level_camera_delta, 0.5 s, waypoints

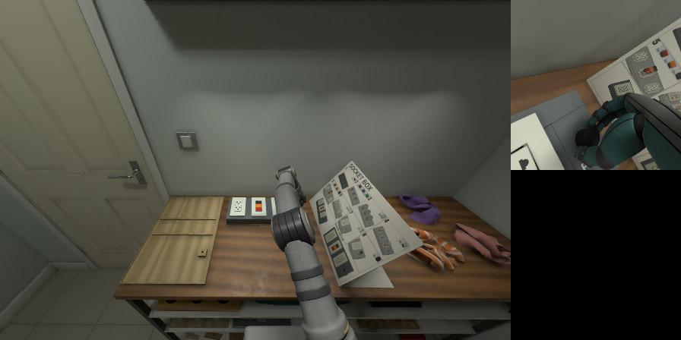R 193 610 589, -16 99 -5, 95 17 27, 30, tips 14 18 104, 20 60 105, 5 60 106. Base. Camera 677, 0 57 82, 100 0 0

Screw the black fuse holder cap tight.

R498500500500360501502t499499500i500501500m500501500 B500500500
